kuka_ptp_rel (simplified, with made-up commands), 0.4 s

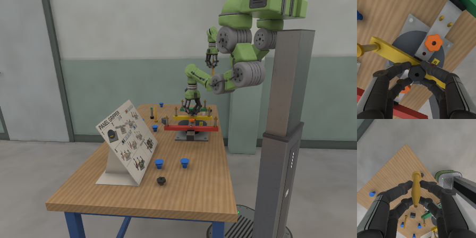R joints 26 50 54 10 119 149 -82, 603 -451 369, 0 0 -100, -100 7 0, 11, tips 19 -13 147, 18 13 147, -18 6 144, -18 -6 144. L joints -24 -38 94 44 136 126 -136, 415 49 143, 0 0 -100, -44 -90 0, 17, tips 21 15 145, 18 -18 146, -18 -14 145, -18 15 145. Torso joints 834. Base. Camera -397 1115 572, 62 -71 -33, -76 -65 -2

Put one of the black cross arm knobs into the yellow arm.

R: PTP_REL {A1 -0.04, A2 -0.37, A3 0.66, A4 -0.14, A5 -0.19, A6 0.21, A7 -0.14}
R: GRIP(0.0)
L: PTP_REL {A1 0.19, A2 2.97, A3 -7.95, A4 8.42, A5 -3.52, A6 5.61, A7 46.24}
L: GRIP(35.5)
L: SET_thumb({thumb_x -1.6, thumb_y 8.7, thumb_z 1.4})
L: SET_index({index_x 0.0, index_y -6.9, index_z 1.6})
L: SET_middle({middle_x 0.0, middle_y -9.3, middle_z 1.0})
L: SET_ring({ring_x 0.0, ring_y 8.6, ring_z 1.7})
